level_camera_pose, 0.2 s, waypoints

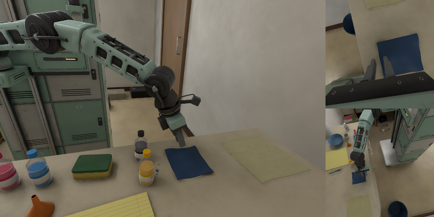R 76 328 453, 35 94 8, 28 -2 -96, 22. Camera 1166, 2 42 91, 100 -5 0
R519582363535594508528498404022

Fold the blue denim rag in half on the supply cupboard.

R520583363535593508528498404022
